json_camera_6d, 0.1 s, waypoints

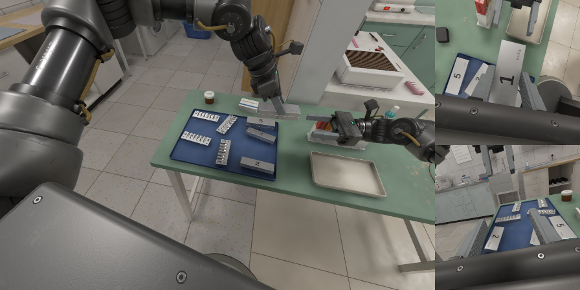R 307 -63 569, -99 -10 8, 12 -77 62, 68. L 187 -117 527, 54 58 61, -13 77 -62, 39. Camera 564, 0 -63 -78
{"right": {"position": [0.307, -0.063, 0.569], "rotation": [0.000, -0.630, -0.777, 0.125, -0.771, 0.625], "gripper": 0.068}, "left": {"position": [0.187, -0.117, 0.527], "rotation": [0.830, -0.256, -0.496, -0.134, 0.772, -0.621], "gripper": 0.039}}

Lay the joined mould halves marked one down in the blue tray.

{"right": {"position": [0.307, -0.063, 0.569], "rotation": [-0.005, -0.629, -0.778, 0.124, -0.772, 0.623], "gripper": 0.068}, "left": {"position": [0.146, -0.090, 0.584], "rotation": [0.833, -0.275, -0.480, -0.113, 0.765, -0.634], "gripper": 0.000}}
